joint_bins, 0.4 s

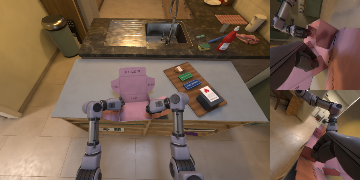R joints 20 -2 97 50 -109 -77, 481 -107 904, 7 21 -98, -12 97 20, 0, tips 15 40 124, 21 52 125, 5 53 125, -11 53 122, -28 49 110. L joints 13 -4 100 45 -81 -109, 557 107 898, 66 -19 -73, 20 98 -7, 0, tips 15 -42 124, 21 -55 126, 5 -53 125, -11 -51 121, -29 -50 109. Torso joints 499. Base. Head 0 58. Camera 229 0 1597, 53 0 -85, 0 -100 0

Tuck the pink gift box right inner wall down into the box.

154 130 81 132 125 136 0 128 128 128 128 128 128 128 127 128 128 127 127 128 128 128 117 129 128 136 151 100 0 127 126 127 128 128 128 128 128 128 128 126 129 128 128 128 128 128 128 128 128 128
